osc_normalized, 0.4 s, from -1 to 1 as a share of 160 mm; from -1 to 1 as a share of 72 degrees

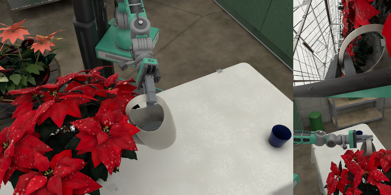R 419 -645 461, 45 -89 1, -24 -12 -96, 12. Camera 599 -1176 1163, -22 60 -77, 94 34 -1

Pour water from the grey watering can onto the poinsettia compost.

[0.132, 0.056, -0.111, -0.007, 0.013, -0.001, 0.99]
